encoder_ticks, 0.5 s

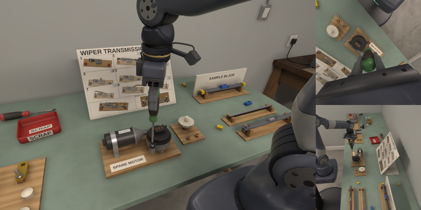R joints -34 10 100 1 69 -27, 341 191 1101, 1 2 -100, -87 49 0, 32. Torso joints 550. Base. Camera -22 348 1359, 75 -35 -56, -40 -92 4
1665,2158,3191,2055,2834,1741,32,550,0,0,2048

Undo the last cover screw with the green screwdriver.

1666,2167,3187,2060,2841,959,24,549,0,0,2048
